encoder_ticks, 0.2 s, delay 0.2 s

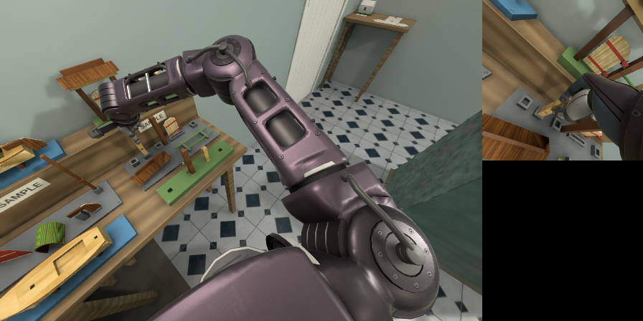R joints 104 7 -114 75 76 -50 61, 606 75 901, 0 0 -100, 95 30 0, 3, tips 13 28 105, 13 50 106, 6 37 55, -8 34 49, -18 33 45. Torso joints 574. Base. Camera 115 -38 1286, 50 -30 -81, -51 -86 0
3227,2132,752,2905,2910,1482,2746,3,13,28,105,13,50,106,6,37,55,-8,34,49,-18,33,45,574,0,0,2048

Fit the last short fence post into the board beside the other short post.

3294,2167,730,3000,2894,1403,2917,0,14,36,102,14,41,103,6,38,54,-9,35,48,-18,34,44,575,0,0,2048
